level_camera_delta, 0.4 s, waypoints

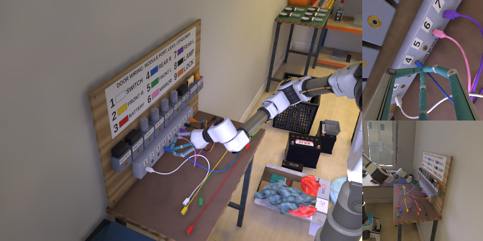R -35 939 1114, -68 64 36, 56 77 -30, 0, tips 0 -4 199, 4 3 199, -4 3 200. Base. Camera 1025, 0 58 82, 100 0 0

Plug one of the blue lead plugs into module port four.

R492499505499499500579t500540478i452472466m549470464 B500501500
